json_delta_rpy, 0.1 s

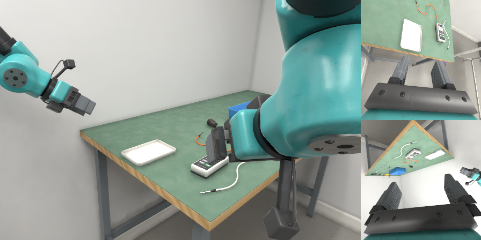R 496 -275 278, 47 62 -63, -80 59 -1, 94. L 504 254 210, 77 -28 -57, -10 -94 33, 52. Camera 181 -432 443, 69 64 -34, 69 -72 5

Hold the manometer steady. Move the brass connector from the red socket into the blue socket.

{"right": {"position": {"x": 11.2, "y": 12.7, "z": -7.7}, "rotation": {"roll": -4.7, "pitch": -0.8, "yaw": 5.6}}, "left": {"position": {"x": 20.8, "y": -12.3, "z": -4.4}, "rotation": {"roll": 1.1, "pitch": 1.4, "yaw": -0.7}}}
